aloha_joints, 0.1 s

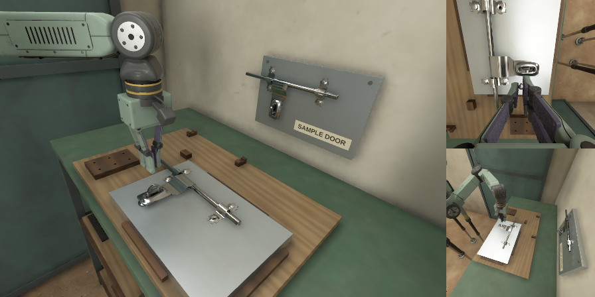R joints -85 109 74 121 65 93 45, 585 129 123, 0 1 -100, -100 -9 0, 7. Torso joints 590. Camera 423 -295 406, 56 66 -49, 78 -62 6
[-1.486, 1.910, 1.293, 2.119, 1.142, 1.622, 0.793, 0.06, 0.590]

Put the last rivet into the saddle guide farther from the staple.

[-1.315, 1.906, 1.302, 2.095, 1.146, 1.621, 0.655, 0.00, 0.589]
